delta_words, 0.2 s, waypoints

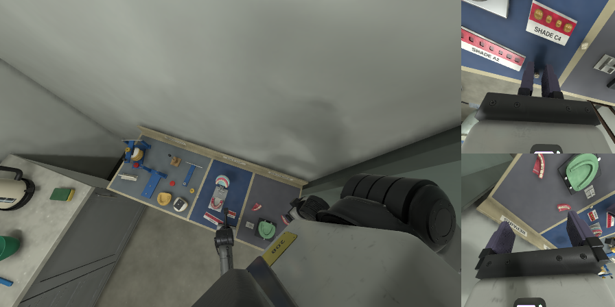R 289 739 6, 0 100 0, -76 0 -65, 94. L -21 934 -79, 2 98 17, 98 1 -18, 17. Base. Camera 961, 0 94 35, 100 0 0

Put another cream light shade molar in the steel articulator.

R right 0 L right 1 down 6 ccw 2 B500500500
